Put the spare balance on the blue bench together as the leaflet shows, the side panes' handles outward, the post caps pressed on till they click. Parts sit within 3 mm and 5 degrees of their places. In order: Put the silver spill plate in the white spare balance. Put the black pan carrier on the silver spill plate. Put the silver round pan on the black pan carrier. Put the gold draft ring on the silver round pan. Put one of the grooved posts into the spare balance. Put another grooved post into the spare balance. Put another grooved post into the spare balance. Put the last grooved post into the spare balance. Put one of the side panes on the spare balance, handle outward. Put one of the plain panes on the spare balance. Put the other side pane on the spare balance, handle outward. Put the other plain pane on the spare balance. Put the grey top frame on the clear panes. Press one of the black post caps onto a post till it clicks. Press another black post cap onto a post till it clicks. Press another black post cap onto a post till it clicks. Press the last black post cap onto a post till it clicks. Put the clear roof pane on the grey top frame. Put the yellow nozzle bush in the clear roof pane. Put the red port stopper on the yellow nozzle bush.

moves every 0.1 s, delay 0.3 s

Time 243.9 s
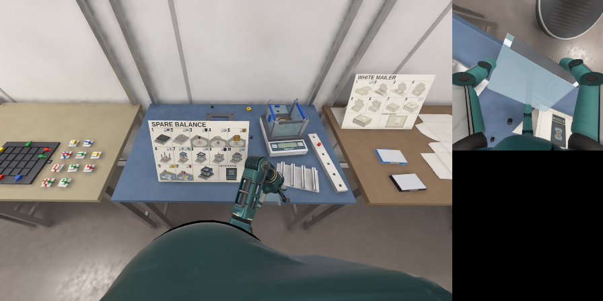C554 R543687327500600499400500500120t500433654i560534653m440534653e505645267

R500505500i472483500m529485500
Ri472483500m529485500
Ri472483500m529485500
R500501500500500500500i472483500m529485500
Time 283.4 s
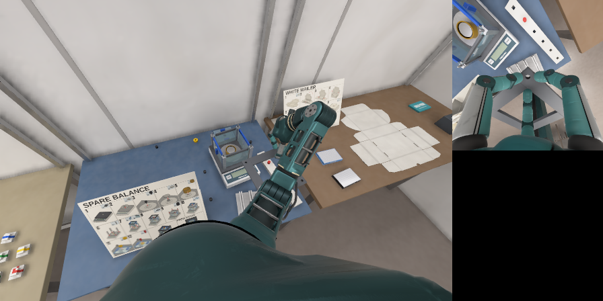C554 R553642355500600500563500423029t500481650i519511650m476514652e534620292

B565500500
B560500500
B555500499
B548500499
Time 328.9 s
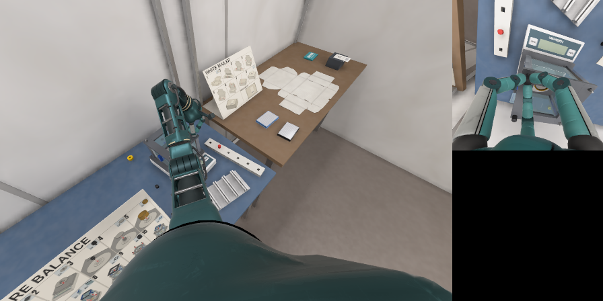C554 R465644380500600500422500437010t500487651i511506651m488507651e472609311

Rt499513493i483492490m518486487
Rt499513493i483492490m518486487
R500501500t499513493i483492490m518486487
R500503500t499513493i483492490m518486487
R500505500t499513493i483492490m518486487
R500506500t499513493i483492490m518486487
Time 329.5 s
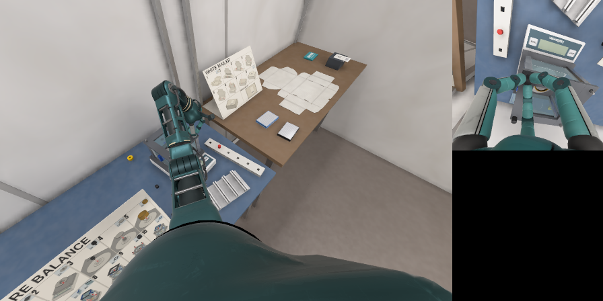C554 R465644380500600500422500437010t500487651i511506651m488507651e472610311

R500507500t499513493i483492490m518486487
R500510500t499513493i483492490m518486487
R500512500500500500500t499513493i483492490m518486487
R500514500t499513493i483492490m518486487
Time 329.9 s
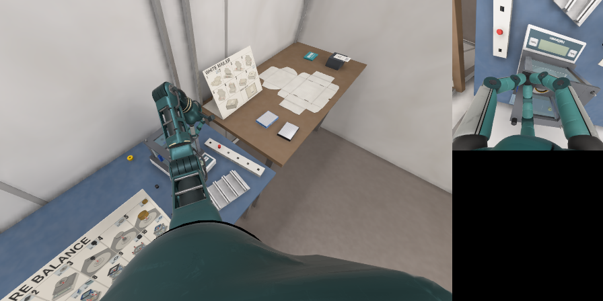C554 R465646380500600500422500437010t500488651i511506651m488507651e472610311

R500514500t499513493i483492490m518486487
Ri482490489m518490490
R499511500
R499506500
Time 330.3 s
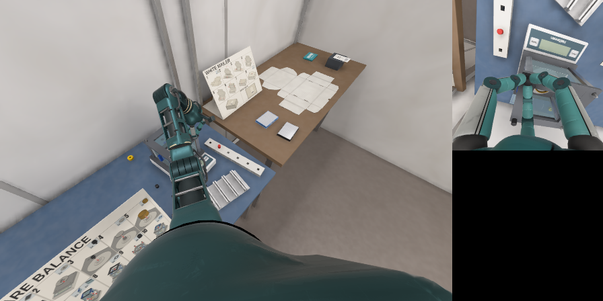C554 R465647381499600502422501437010t500488651i511506651m488507650e472611311

R499502500
R499498501
R500495500
R500493500
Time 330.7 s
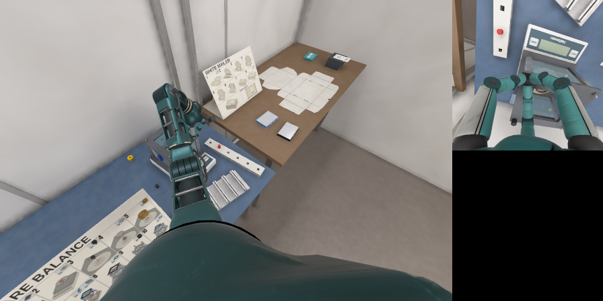C554 R465646381499600501422500437010t500488651i511506651m487507651e472611311

R500493500
hold
R500498499
hold
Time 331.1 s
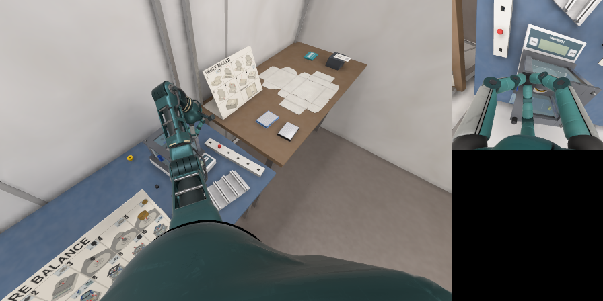C554 R465645380499600500422500437010t500488651i511506651m487507651e472610310

Rm519489488
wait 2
R500501500
R501503500
R501505499
R500505499
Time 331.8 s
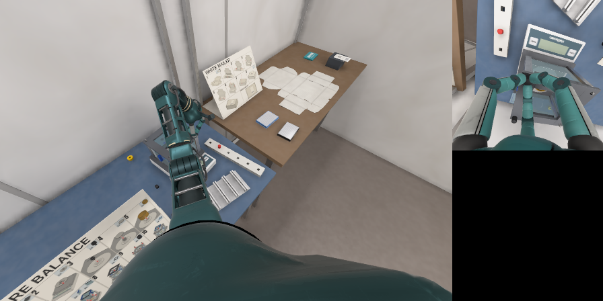C554 R465644380499600500422500437010t500488651i511506651m487507651e472610310

R500503500
hold
hold
Rt500507497i491495495m510494495
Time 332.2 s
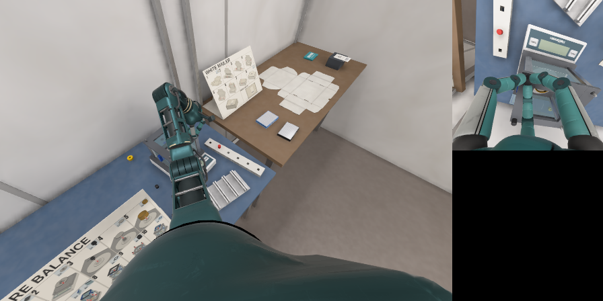C554 R465646380499600501422500437010t500488651i511506651m487507651e472611310

Rt500499500i499500500m501500500
Ri501500500m499500500
Rt500499500i501501500m499501500
Rt500498500i501501500m498501500
Rt500497500i502501500m498501500
Rt500494500i506503500m495503500
Rt500494500
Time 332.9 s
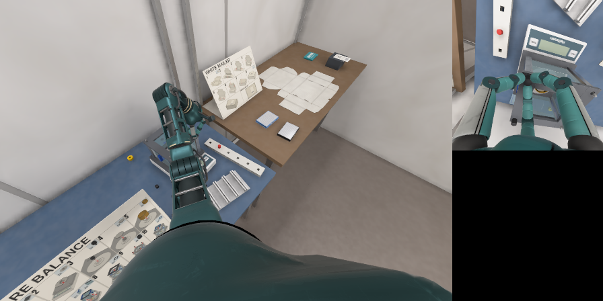C554 R465646380499600501422500437014t500485652i513508652m486508652e472611310

Rt500496501m497502501
Rt500498501
R500495500
R500487500
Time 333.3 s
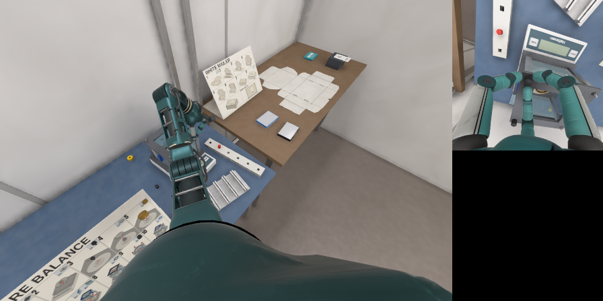C554 R465646380499600500422500437026t500479652i518510652m481511652e472611310

R500485500i501500501
hold
R500498500
hold
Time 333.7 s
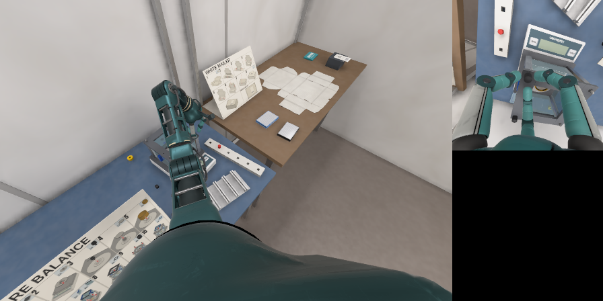C554 R465643380499600501422500437028t500478653i519511652m480511653e472610311

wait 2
R486494503502512503500
R473490506504525506500
R464491507503532507500
R460496507502535509500
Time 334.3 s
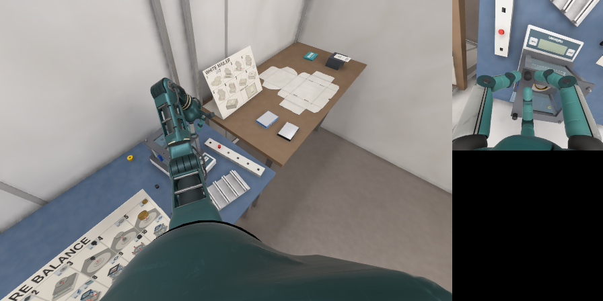C554 R464642380499600501421500439028t500478653i520511653m481511653e472609311

R459498506503537510500
R461499505504537512500
R463499504506537514500
R465499504506536515500
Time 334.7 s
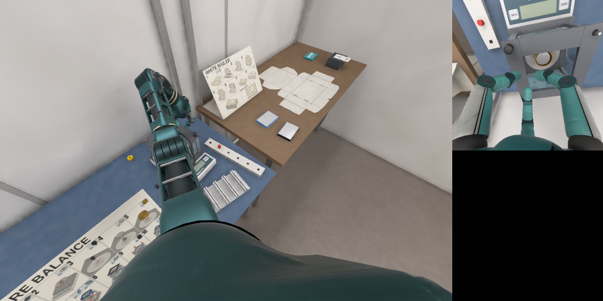C554 R448639383489599508402491482028t500478653i520511653m481511653e465596316

R466500503505535515500
R467499502505535516500
R470500500503536516500
R473500497500536516500
